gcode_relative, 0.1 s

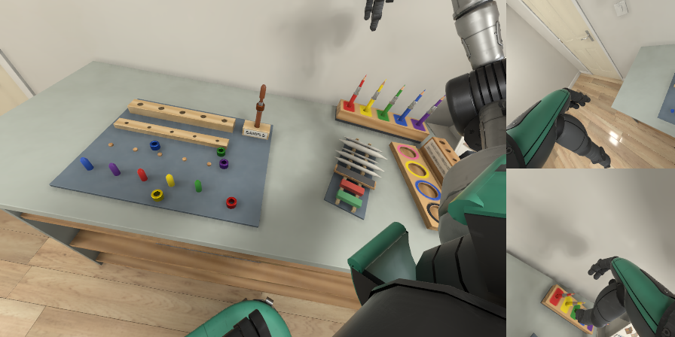R 513 -626 1105, -15 -21 -97, 68 -73 5, 68, tips 16 8 124, 24 92 125, 6 91 125, -10 40 66, -22 39 60. L 485 287 1289, 0 0 -100, -95 -30 0, 96, tips 15 12 123, 21 -106 124, 4 -106 125, -13 -107 122, -28 -104 102. Base. Head -32 39. Camera 167 -46 1206, 50 -42 -76, -52 -84 12

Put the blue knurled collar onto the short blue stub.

T1 G91 G1 X3.7 Y22.6 Z-7.8 A0.3 B0.1 C3.4 S45.5
T1 M100 (thumb) 0.4 4.1 -0.1
T1 M100 (index) 0.0 -4.2 0.0
T1 M100 (middle) 0.0 -3.2 0.1
